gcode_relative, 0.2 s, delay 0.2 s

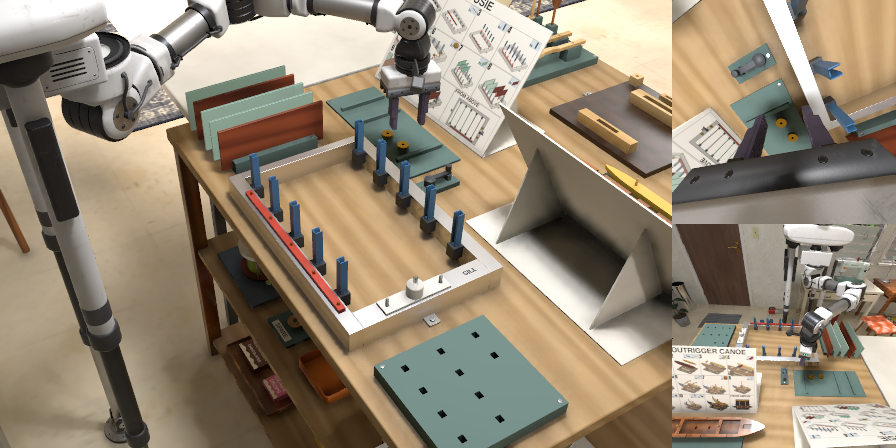R 812 -114 132, -1 0 -100, -97 25 1, 50. Base. Camera 12 -1184 992, 38 65 -65, 86 -51 0

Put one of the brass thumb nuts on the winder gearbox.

G91 G1 X9.8 Y16.2 Z-34.2 A0.0 B-0.2 C3.2 S49.6
